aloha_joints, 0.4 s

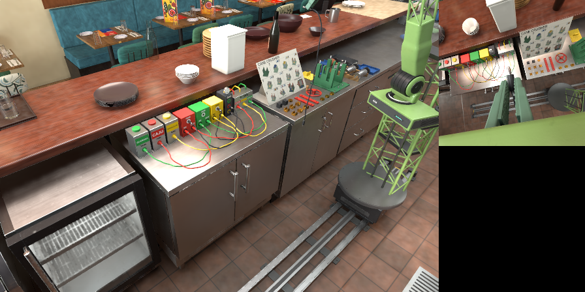R joints -1 11 87 -31 71 75, 753 -106 1555, 21 -48 -85, -92 -40 0, 12. Torso joints 735. Base. Camera 1605 1234 1913, -22 -76 -61, -96 29 -1
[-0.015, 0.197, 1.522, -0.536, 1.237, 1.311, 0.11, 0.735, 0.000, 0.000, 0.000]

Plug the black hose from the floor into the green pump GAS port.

[-0.015, 0.197, 1.521, -0.534, 1.238, 1.310, 0.00, 0.735, 0.000, 0.000, 0.000]
